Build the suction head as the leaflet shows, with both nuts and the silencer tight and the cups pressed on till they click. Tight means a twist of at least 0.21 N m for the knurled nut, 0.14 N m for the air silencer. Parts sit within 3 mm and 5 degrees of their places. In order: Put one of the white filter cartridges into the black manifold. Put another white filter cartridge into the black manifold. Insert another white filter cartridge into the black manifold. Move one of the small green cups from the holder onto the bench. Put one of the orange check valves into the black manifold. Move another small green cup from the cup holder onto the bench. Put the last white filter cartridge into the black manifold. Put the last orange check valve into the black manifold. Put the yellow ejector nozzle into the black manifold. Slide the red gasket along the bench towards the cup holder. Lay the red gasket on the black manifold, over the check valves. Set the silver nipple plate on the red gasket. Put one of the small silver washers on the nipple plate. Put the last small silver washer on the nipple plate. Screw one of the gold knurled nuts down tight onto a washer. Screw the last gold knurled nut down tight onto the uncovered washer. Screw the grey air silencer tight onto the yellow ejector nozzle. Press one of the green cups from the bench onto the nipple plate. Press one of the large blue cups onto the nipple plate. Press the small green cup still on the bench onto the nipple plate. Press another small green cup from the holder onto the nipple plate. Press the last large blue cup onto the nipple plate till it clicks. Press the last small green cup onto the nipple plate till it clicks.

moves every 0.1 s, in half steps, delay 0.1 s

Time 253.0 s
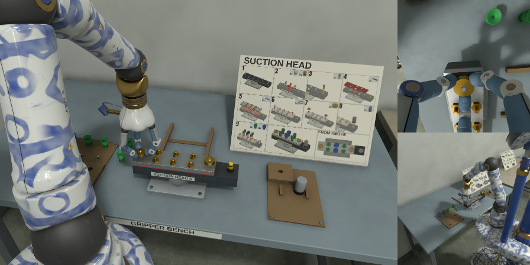C536 R459634418500600500571501570022t500481646i518507646m485510645e440523356

R496500502500516500500
R499500502500514500500i477495489
R500500500500514500500m515484489
R500498500500516500500
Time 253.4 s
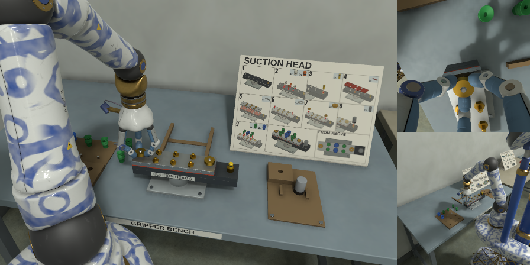C536 R459634418500600500579500562021t500481646i517506645m484511646e440523356

R500500500500524500500i479497490m516483489
R500500500502536501500
R500498500502542501500i478499490m515481489
R500500500500540500500
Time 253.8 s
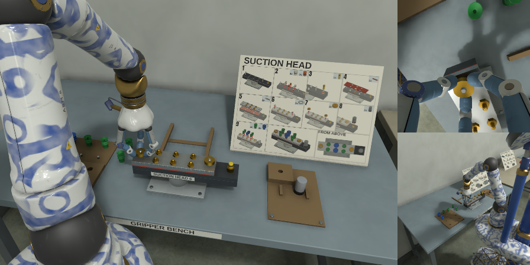C536 R459634418500600500590500544021t500482646i517504645m485513646e439523356

R500500500500530500500i477503490m513478488
R501498498500520500500
R501498498500516500500i476504490m512476488
R501500498500516500500
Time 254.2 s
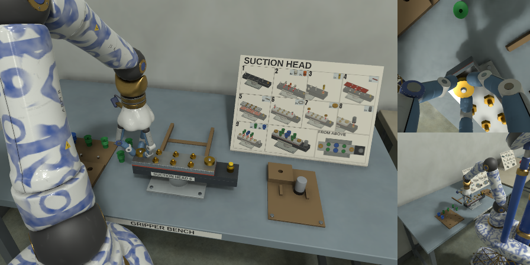C536 R459634418500600500597500526021t500482645i517503645m485513646e438523356

R501500498500516500500i476506490m512475488
R500500500500500500500
hold
hold
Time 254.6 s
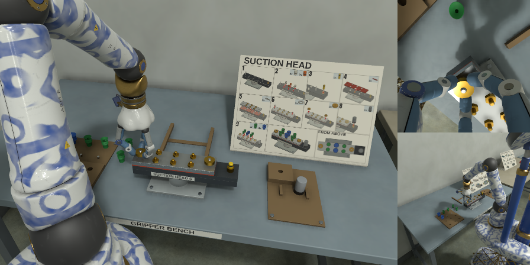C536 R459634418500600500597500522021t500482645i516504645m484512646e438523356

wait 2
Rt501513494i478503491m514479488
Rt500506497i490499496m508492495
Rt500499500i500501500m501500500
Ri501501500m499500500
R501500498500494500500t500498500i501502500m498500500
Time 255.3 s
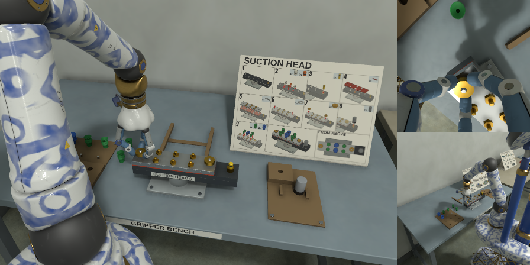C536 R459634418500600500597500522022t500481646i518503645m484513646e438523356

R501498498500458500500t500498500i501502500m497500500
R501498498500420500500t500497500i501503500m497501500
R501498498500402500500t500496500i504506500m496501500
R500498500499398502500t500496500i503506500m497500500
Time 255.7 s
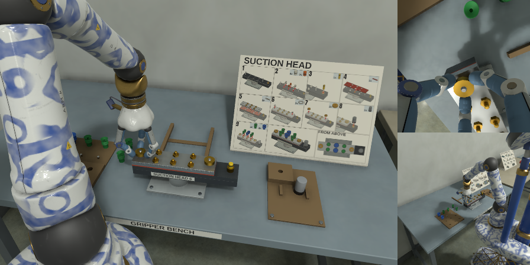C536 R459634418500600500586500550028t500478646i520506646m481514646e440523355

R500496500499396502500t500497501i503505501
R501496498502404501500t500498501i501503501m499499500
R501498498502440501500
R500500500500478500500m499500500
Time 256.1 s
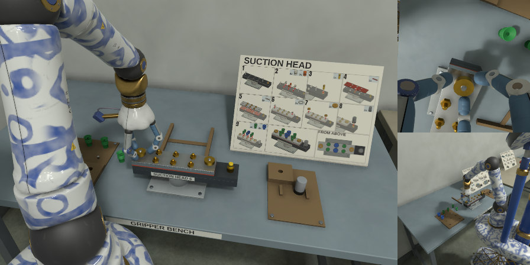C536 R459633418500600500529500596036t500474646i523512646m478514646e443522354

hold
hold
Rt500503500i497499500m502499500
Rt500505500i495498500m504497500
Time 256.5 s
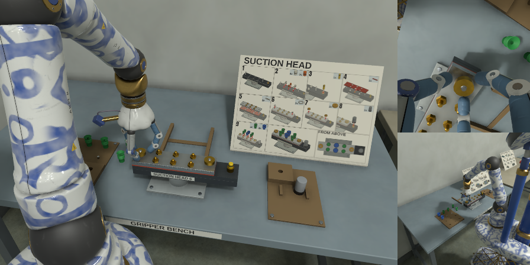C536 R459633418500600500519500598037t500474647i523513647m477513646e443522354

R502500501t500505500
Rt500505500i496498500m504497500
Rt500505500i496497500m504498500
Rt500500499i496497500m504498500
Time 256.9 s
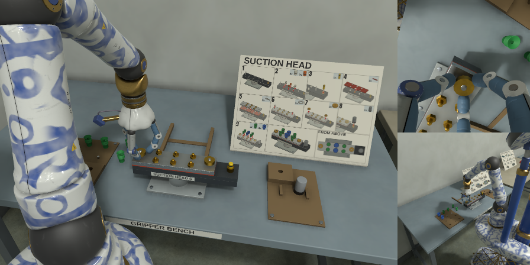C536 R459633418500600500520500598027t500479647i518511647m481511646e443522354

Rt500502499i499499499m501500500
R500500500500502500500t500508496i492495495m508496496
R500500500500516500500t500515494i484491491m515492492
R500500500500532500500t500518492i479488488m520488488
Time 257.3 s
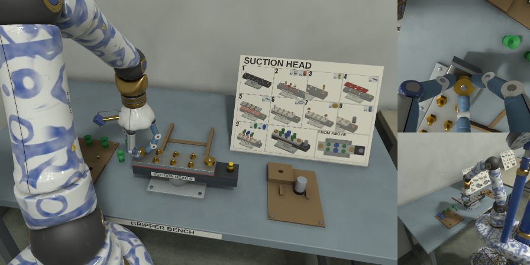C536 R459633418500600500522500598023t500480646i517510646m483510646e443522354

R500498500500538500500
R502498501500540500500i479491488
R502498501500540500500m517486489
R500498500500540500500i477494489m516485489
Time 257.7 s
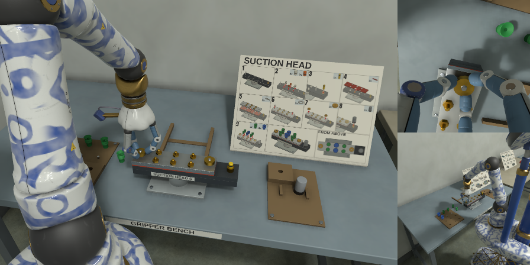C536 R459634418500600500548500588021t500482646i519506646m486512646e442522355

R500498500500540500500i476496489m515483489
R500498500500540500500i475498489m514481489
R502498501500540500500
R502498501500540500500i474501489m512478489
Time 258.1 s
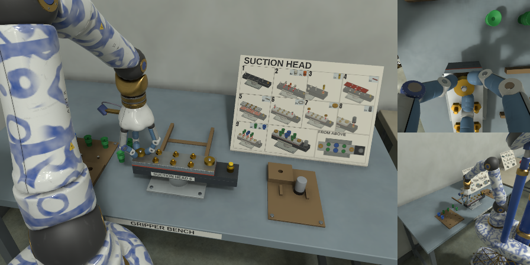C536 R459634418499600500571501570022t500482646i519503646m488515646e442522355

R503498500501530498500i473502488m511476488
R500500500500494500500
Rt501516492i473503488m510474488
Rt501516492i477496488m509474488
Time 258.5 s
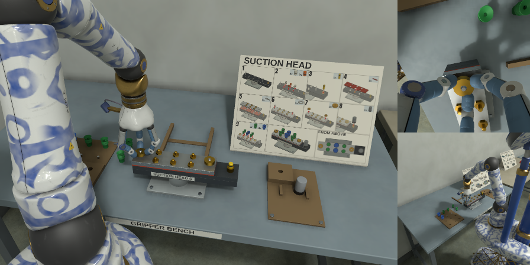C536 R459634418499600500576501564021t500481646i515510646m488514646e441523355

Rt501517492i480493489
hold
Rt501513494i485495492m510483491
Rt500504498i495498498m503494498
Rt500499500i500501500m499500500
Rt500499500i501501500m498500500
Rt500498500i501501500m498500500
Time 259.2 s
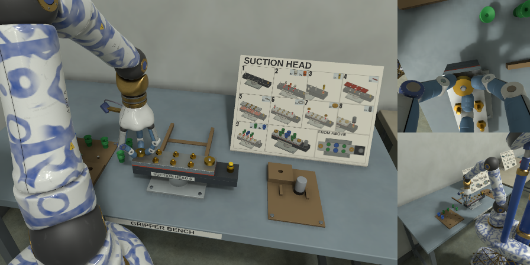C536 R459634418499600500576501565024t500480647i515511646m487515646e441523355

R500496500t500498500i501501500m498499500
R500490500t500495500i504503500m494500500
R500480500t500495500i506502500m492500500
R504472498500498500500i505501500m493499500
